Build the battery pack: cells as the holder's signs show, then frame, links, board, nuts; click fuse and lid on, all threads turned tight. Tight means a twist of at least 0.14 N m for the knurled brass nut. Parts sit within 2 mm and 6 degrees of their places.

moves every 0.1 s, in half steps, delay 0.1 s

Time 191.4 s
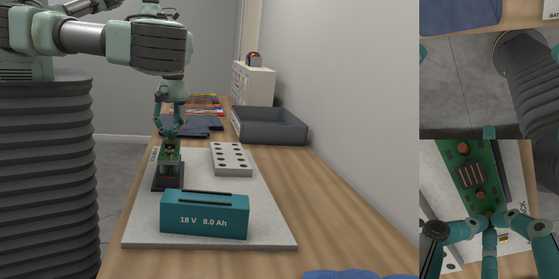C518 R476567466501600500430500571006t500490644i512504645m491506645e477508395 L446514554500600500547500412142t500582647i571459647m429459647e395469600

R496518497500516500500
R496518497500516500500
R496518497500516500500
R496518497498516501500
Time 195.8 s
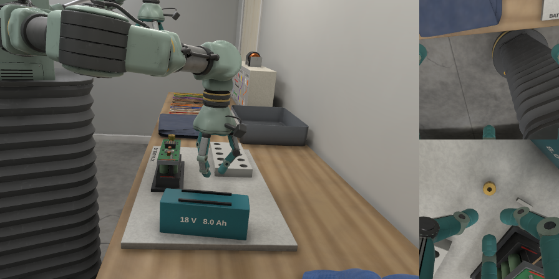C518 R505575420500600501400500490030t500477647i520511646m480512646e457506369 L446515554500600500547500412142t500582647i571459647m429459647e395469600

R509542482500468500500
R503528492499478498500
hold
hold
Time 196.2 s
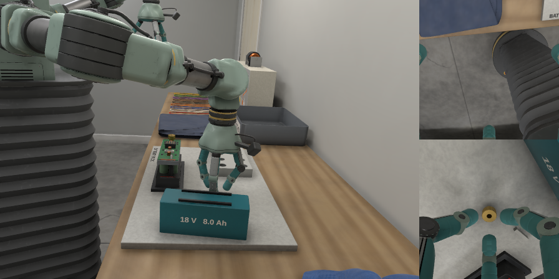C518 R508583416499600501405500470030t500477647i520511646m480512646e457508369 L446515554500600500547500412142t500582647i571459647m429459647e395469600

hold
hold
hold
R496496502
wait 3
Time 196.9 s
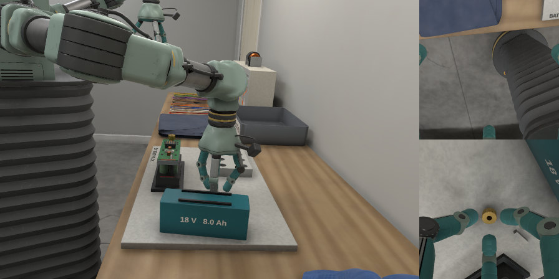C518 R508584416500600501405500469030t500477647i520511646m480512646e457508369 L446515554500600500547500412142t500582647i571459647m429459647e395469600

R496504502
R496514502
R496522502
R498520501
R498514501
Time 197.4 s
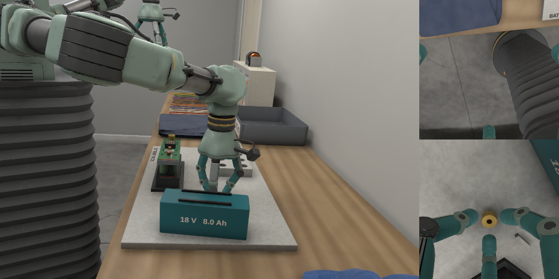C518 R508587416500600500405500468030t500477647i520511646m480512646e458509370 L446515554500600500547500412142t500582647i571459647m429459647e395469600

R496508502
R496502502
hold
hold
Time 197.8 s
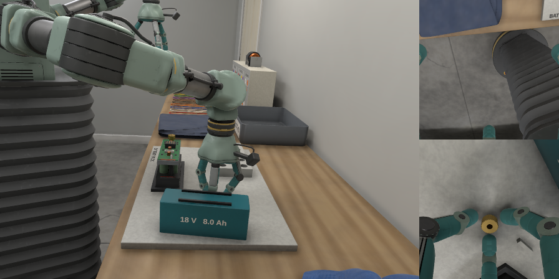C518 R508589416500600501405500469030t500477647i520511646m480512646e458510370 L446515554500600500547500412142t500582647i571459647m429459647e395469600

Rt500505500i496498500m504498500
hold
Rt500505500i496498500m504498500
Rt500505500i496498500m504497500
Rt500504500i496498500m504497500
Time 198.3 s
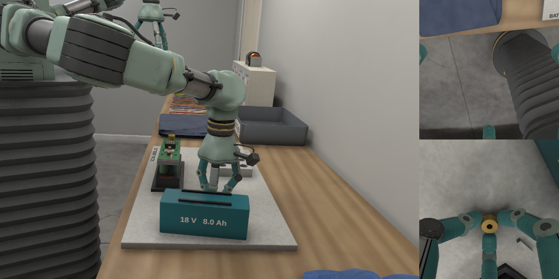C518 R508589416500600501405500469021t500482647i516509647m484510646e458510370 L446515554500600500547500412142t500582647i571459647m429459647e395469600

Rt500501500i499499500m501499500
Rt500503498i495497497m504498497
R498498501t500507496i491494495m508496495
Ri491494495
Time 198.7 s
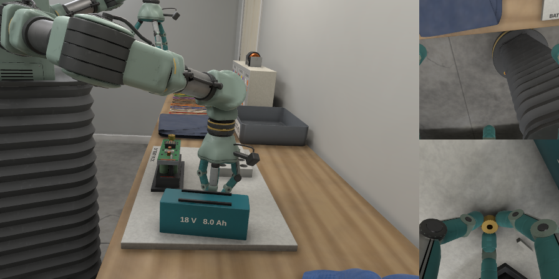C518 R508589416500600501405500469017t500484647i514509646m486508646e458510370 L446515554500600500547500412142t500582647i571459647m429459647e395469600

hold
Rm507496497
hold
hold
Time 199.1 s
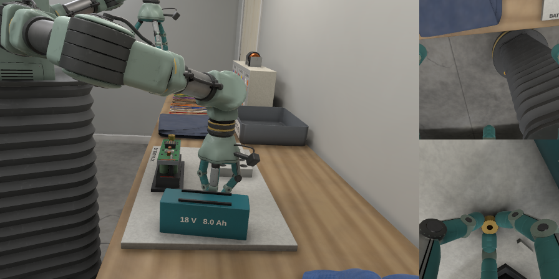C518 R508589416500600501405500469016t500485646i514509646m487508645e458510370 L446515554500600500547500412142t500582647i571459647m429459647e395469600

R495480503500468500500
R491464504500434500500e502484499
R486452507500408500500
R479452508500402500500i491494495
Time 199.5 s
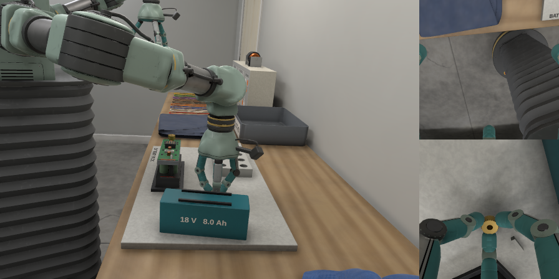C518 R508585417500600501416500446016t500485646i514509646m487508646e458509370 L446515554500600500547500412142t500582647i571459647m429459647e395469600

R472454512500400500500t500507497i491493495m508495496
R470458515500398500500
R466460517500398500500
R464464518500398500500
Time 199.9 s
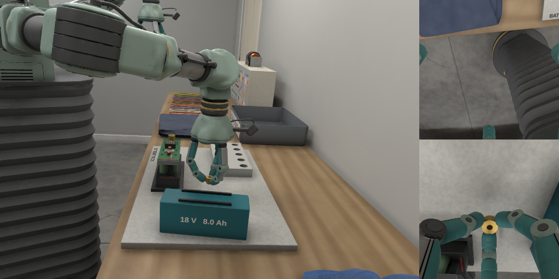C518 R503578419500600500464500407015t500485646i514508646m487508646e456506368 L446515554500600500547500412142t500582647i571459647m429459647e395469600

R462466519500400500500
R461468520500400500500
R461470520500398500500
R459470520500398500500
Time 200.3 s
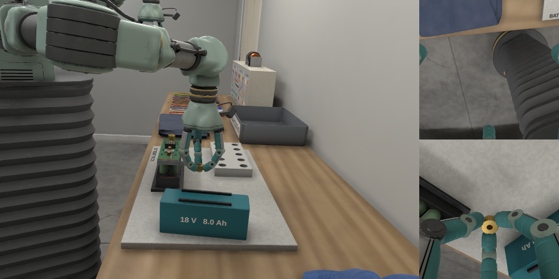C518 R497572422500600500527500404015t500485646i514508646m487508646e454505367 L446515554500600500547500412142t500582647i571459647m429459647e395469600

R459470520500398500500
R459470520500400500500
R459472520500400500500
R459474520500400500500e504488503 Le502502499
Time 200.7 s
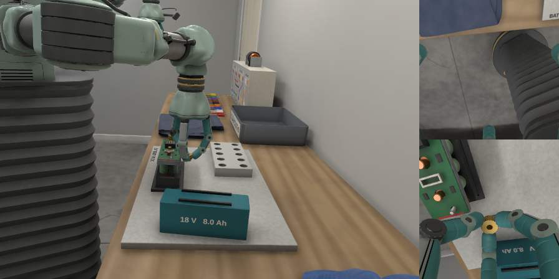C518 R490567426500600500579500439015t500485646i514508646m487508646e453504366 L446515554500600500547500412142t500582647i571459647m429459647e395469600

R457478521500398500500
R457482521500400500500
R462496519501412502500
R473506513500430500500
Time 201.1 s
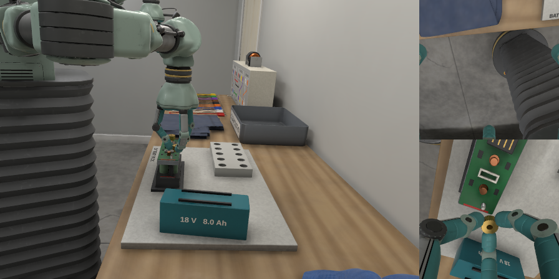C518 R482564429500600500600500498015t500485646i514508646m487508646e453502365 L446515554500600500547500412142t500582647i571459647m429459647e395469600

R486510507500456500500
hold
hold
hold
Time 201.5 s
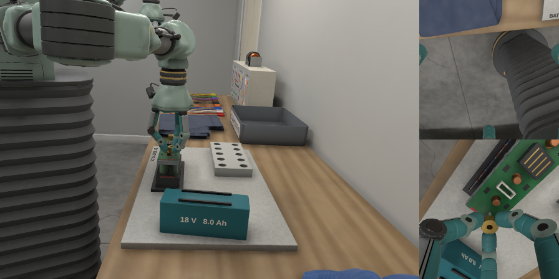C518 R480566431500600500597500524015t500485646i514508646m487508646e453503366 L446515554500600500547500412142t500582647i571459647m429459647e395469600

hold
R498498501
R497500499
R497504499
R497508499
R498510501
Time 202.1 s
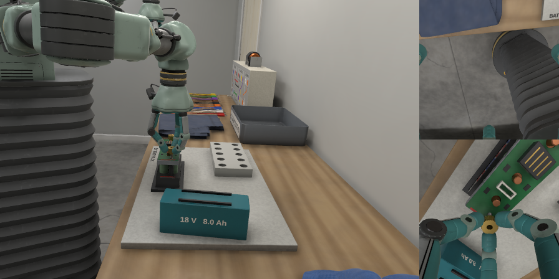C518 R480566431500600500597500523015t500485646i514508646m487508646e453503366 L446515554500600500547500412142t500582647i571459647m429459647e395469600

R496510502
R496506502
hold
R496496502
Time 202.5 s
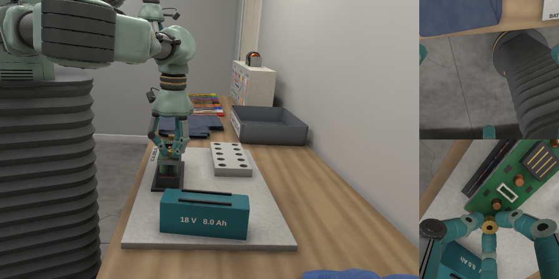C518 R480568431500600500597500523015t500485646i514508646m487508646e453503366 L446515554500600500547500412142t500582647i571459647m429459647e395469600

hold
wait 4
R498498501500548500500t500506497i493494496m506496497
R498498501500598500500t500505498i494495497m504497498
R496498502500634500500
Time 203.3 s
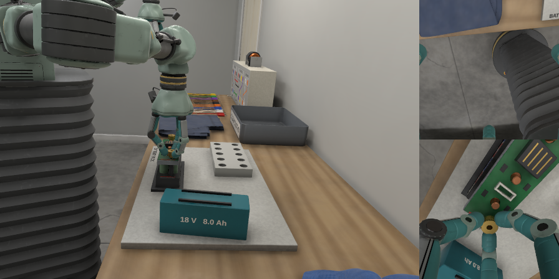C518 R480568431500600500600500508016t500485646i514507646m487508646e453503366 L446515554500600500547500412142t500582647i571459647m429459647e395469600

R496498502500632500500t500506497i493496496
R496498500500592500500t500507497i492495496m506496497
R497496499500546500500i491495495m507494496
Rt500508497i490494495
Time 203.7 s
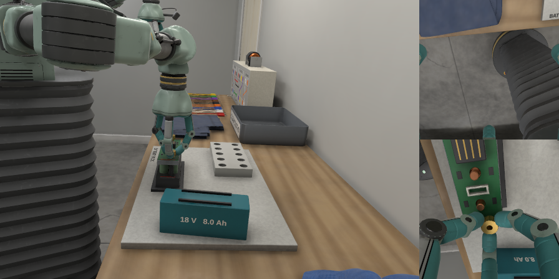C518 R480568431500600500581500441016t500485646i514508646m487508646e453504366 L446515554500600500547500412142t500582647i571459647m429459647e395469600

Rt500508496
hold
R496498502t500506497i493496496m505496497
Rt500502499i497499499m502499499
Rt500499500i501500500m499500500
Rt500498500i502501500m498501500
Rt500498500
hold
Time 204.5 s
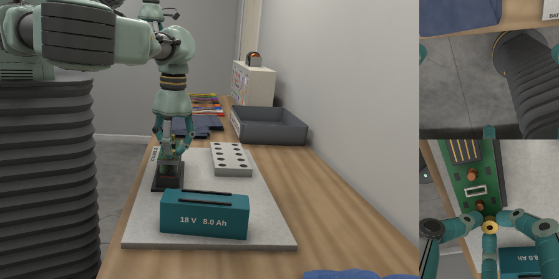C518 R480568431500600500579500439020t500483646i516509646m485509646e453504366 L446515554500600500547500412142t500582647i571459647m429459647e395469600

R497496499
R498490501i499500500m501499500
R496484502t500503501i497499501m502499501
R496484502t500504501m502498501
R496492502t500505500i496498500m503498500
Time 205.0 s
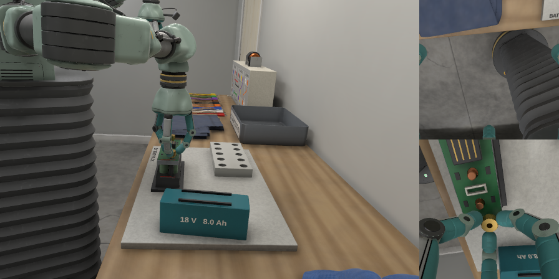C518 R480567431500600500579500439019t500483647i515509647m485509646e453504366 L446515554500600500547500412142t500582647i571459647m429459647e395469600

Rt500501499i498499499m501499499
Rt500506497i492495496m508496496
Rt500512494i485491491m514492492
Rt500516492i481488488m519489489
Rt500512494i485491491m515491492
R496502500500508500500t500505498i491495495m510494495
